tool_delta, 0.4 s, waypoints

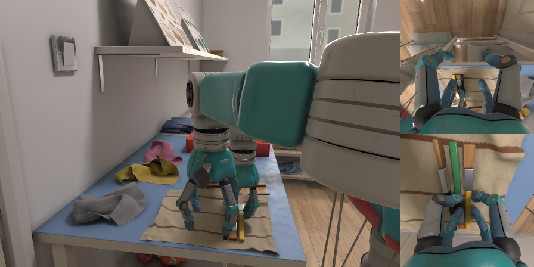R 99 348 613, 0 100 -1, 61 -1 -79, 26, tips 0 -20 122, 20 0 123, 0 19 123, -20 0 123. L 19 259 440, 0 100 -1, -82 0 -57, 70, tips 0 42 123, 41 0 123, 0 -42 123, -41 0 123. Base. Camera 371, 0 24 97, 100 0 0

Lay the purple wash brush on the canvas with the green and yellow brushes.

R518474454500498496501t500500500i500500500m500500500r499500500 L500500500500500500501t500500500i500500500m500500500r500500500 B500500500
